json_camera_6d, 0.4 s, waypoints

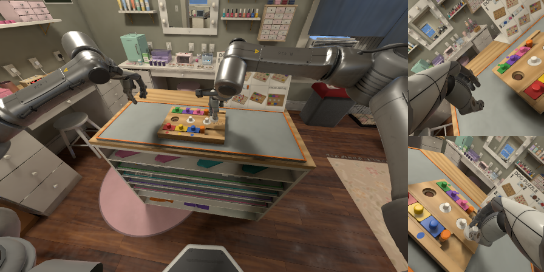R 44 -94 591, -1 68 73, -8 -73 68, 8, tips 16 37 134, 26 61 135, 7 62 135, -11 47 60. L -285 -166 596, 1 69 72, -30 69 -65, 34, tips 15 -26 134, 26 -76 135, 7 -76 135, -11 -43 71. Camera 1324, 0 -71 -70
{"right": {"position": [0.044, -0.094, 0.591], "rotation": [-0.996, 0.054, -0.066, -0.085, -0.728, 0.681], "gripper": 0.008, "thumb": [0.016, 0.037, 0.134], "index": [0.026, 0.061, 0.135], "middle": [0.007, 0.062, 0.135], "ring": [-0.011, 0.047, 0.060]}, "left": {"position": [-0.285, -0.166, 0.596], "rotation": [0.953, 0.212, -0.216, -0.303, 0.693, -0.654], "gripper": 0.034, "thumb": [0.015, -0.026, 0.134], "index": [0.026, -0.076, 0.135], "middle": [0.007, -0.076, 0.135], "ring": [-0.011, -0.043, 0.071]}}

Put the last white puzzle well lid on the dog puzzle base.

{"right": {"position": [-0.104, -0.121, 0.623], "rotation": [-0.996, 0.050, -0.071, -0.084, -0.739, 0.668], "gripper": 0.000, "thumb": [0.015, 0.054, 0.128], "index": [0.024, 0.050, 0.131], "middle": [0.006, 0.053, 0.131], "ring": [-0.011, 0.047, 0.060]}, "left": {"position": [-0.287, -0.167, 0.597], "rotation": [0.953, 0.214, -0.213, -0.302, 0.694, -0.654], "gripper": 0.034, "thumb": [0.015, -0.026, 0.134], "index": [0.026, -0.076, 0.135], "middle": [0.007, -0.076, 0.135], "ring": [-0.011, -0.043, 0.071]}}
